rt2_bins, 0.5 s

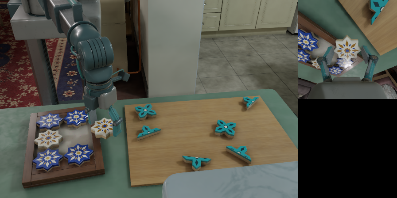R 701 227 71, 0 1 -100, 67 74 1, 78. Camera 1363 269 637, -80 10 -59, 13 99 0

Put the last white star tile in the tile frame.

0 118 84 119 127 128 136 75
